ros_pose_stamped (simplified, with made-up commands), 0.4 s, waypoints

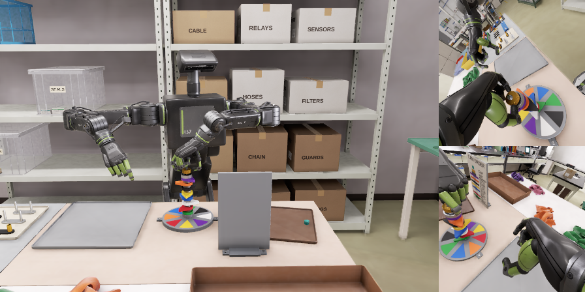R 453 -319 202, -6 37 -93, 98 17 0, 40, tips 15 9 115, 15 85 116, 6 44 74, -10 40 66, -21 39 60. L 455 -115 197, 0 0 -100, 16 99 0, 20, tips 17 -22 107, 17 -71 108, 6 -43 66, -9 -40 59, -22 -40 53. Base. Camera 1701 -311 642, -93 24 -26, 25 97 0
right_pose: {position: {x: 0.4531, y: -0.3193, z: 0.2021}, orientation: {x: -0.630, y: -0.752, z: -0.125, w: 0.146}}
right_gripper: {position: 0.0399}
right_thumb: {thumb_x: 0.0148, thumb_y: 0.0093, thumb_z: 0.1153}
right_index: {index_x: 0.0148, index_y: 0.0845, index_z: 0.1161}
right_middle: {middle_x: 0.0062, middle_y: 0.0439, middle_z: 0.0741}
right_ring: {ring_x: -0.0100, ring_y: 0.0402, ring_z: 0.0656}
right_little: {little_x: -0.0211, little_y: 0.0388, little_z: 0.0596}
left_pose: {position: {x: 0.4546, y: -0.1145, z: 0.1973}, orientation: {x: -0.082, y: -0.997, z: 0.000, w: 0.002}}
left_gripper: {position: 0.0203}
left_thumb: {thumb_x: 0.0167, thumb_y: -0.0218, thumb_z: 0.1070}
left_index: {index_x: 0.0170, index_y: -0.0711, index_z: 0.1082}
left_middle: {middle_x: 0.0063, middle_y: -0.0430, middle_z: 0.0661}
left_ring: {ring_x: -0.0091, ring_y: -0.0400, ring_z: 0.0587}
left_little: {little_x: -0.0217, little_y: -0.0404, little_z: 0.0534}
base: {forward: 0.0000, left: 0.0000, turn_left: 0.000}

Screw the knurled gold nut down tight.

right_pose: {position: {x: 0.4528, y: -0.3204, z: 0.2016}, orientation: {x: -0.630, y: -0.752, z: -0.125, w: 0.146}}
right_gripper: {position: 0.0398}
right_thumb: {thumb_x: 0.0148, thumb_y: 0.0092, thumb_z: 0.1153}
right_index: {index_x: 0.0144, index_y: 0.0838, index_z: 0.1167}
right_middle: {middle_x: 0.0063, middle_y: 0.0439, middle_z: 0.0742}
right_ring: {ring_x: -0.0101, ring_y: 0.0404, ring_z: 0.0654}
right_little: {little_x: -0.0207, little_y: 0.0388, little_z: 0.0596}
left_pose: {position: {x: 0.4540, y: -0.1136, z: 0.1967}, orientation: {x: 0.235, y: -0.972, z: 0.001, w: 0.000}}
left_gripper: {position: 0.0208}
left_thumb: {thumb_x: 0.0173, thumb_y: -0.0218, thumb_z: 0.1072}
left_index: {index_x: 0.0170, index_y: -0.0711, index_z: 0.1072}
left_middle: {middle_x: 0.0063, middle_y: -0.0430, middle_z: 0.0734}
left_ring: {ring_x: -0.0099, ring_y: -0.0399, ring_z: 0.0652}
left_little: {little_x: -0.0217, little_y: -0.0402, little_z: 0.0572}
base: {forward: 0.0000, left: -0.0001, turn_left: 0.000}
